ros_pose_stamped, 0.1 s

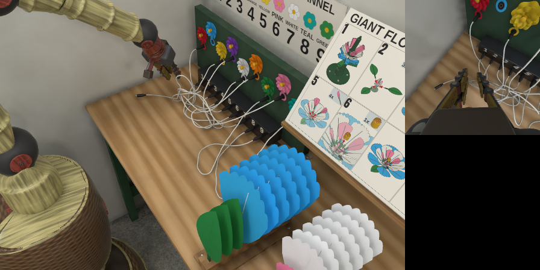R 587 200 136, 40 32 -86, 64 -77 1, 24. Camera 179 -831 919, 32 63 -71, 88 -48 -4
pose: {position: {x: 0.5872, y: 0.1996, z: 0.1363}, orientation: {x: -0.906, y: -0.327, z: -0.255, w: 0.087}}
gripper: {position: 0.0236}

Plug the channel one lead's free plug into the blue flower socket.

pose: {position: {x: 0.5706, y: 0.2165, z: 0.1254}, orientation: {x: -0.830, y: -0.511, z: -0.192, w: 0.117}}
